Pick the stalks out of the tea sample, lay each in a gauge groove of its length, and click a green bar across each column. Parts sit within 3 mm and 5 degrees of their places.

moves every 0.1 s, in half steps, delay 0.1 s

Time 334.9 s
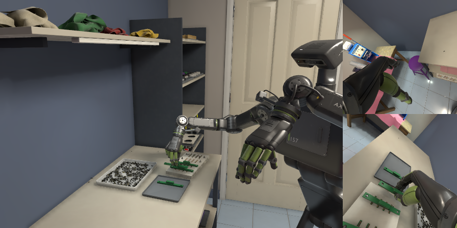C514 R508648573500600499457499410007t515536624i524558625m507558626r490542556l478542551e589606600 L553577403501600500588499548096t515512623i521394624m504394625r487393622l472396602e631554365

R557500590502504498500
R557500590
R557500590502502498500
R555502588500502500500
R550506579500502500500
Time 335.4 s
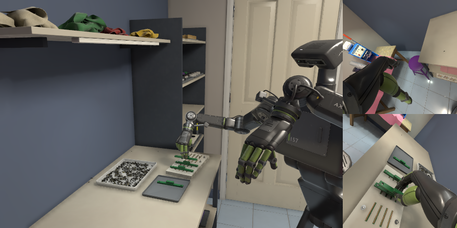C514 R522648598500600500455500411007t515536624i524558625m507558626r490542556l478542551e601607602 L553577403501600500588499548096t515512623i521394624m504394625r487393622l472396602e631554365

R536520551
R517530522
R504520504
R502506500
R502498500502502500500
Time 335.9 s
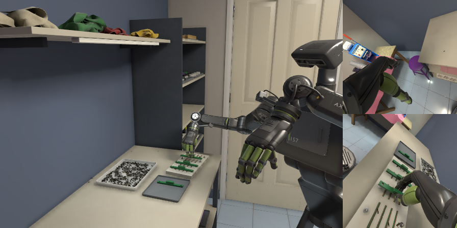C514 R529653610500600499454499411007t515536624i524558625m507558626r490542556l478542551e604607602 L553577403501600500588499548096t515512623i521394624m504394625r487393622l472396602e631555365

hold
hold
hold
hold
hold
hold
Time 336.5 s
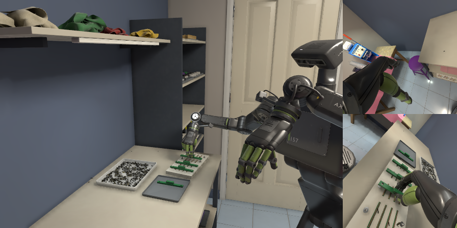C514 R529653610500600500453500412007t515536624i524558625m507558626r490542556l478542551e604607602 L553577403501600500588499548096t515512623i521394624m504394625r487393622l472396602e631554365

hold
R502498496500498502500
R504502496500494504500
R504504496500494504500
R504506498t502513496m499492496r500501500
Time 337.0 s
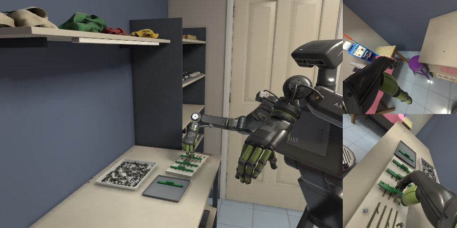C514 R530654610498600500456499410007t515536624i524558625m507558626r490542556l478542551e605608602 L553577403501600500588499548096t515512623i521394624m504394625r487393622l472396602e631554365

R502506498
R502506498
R502506498
R502506498
R502504498
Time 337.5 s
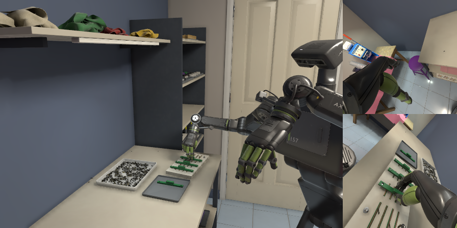C514 R530656609498600500456499410007t515535624i524558625m506558625r490543556l478542551e605609601 L553577403501600500588499548096t515512623i521394624m504394625r487393622l472396602e630554365

R502504498
R502506500
R502496500
hold
hold
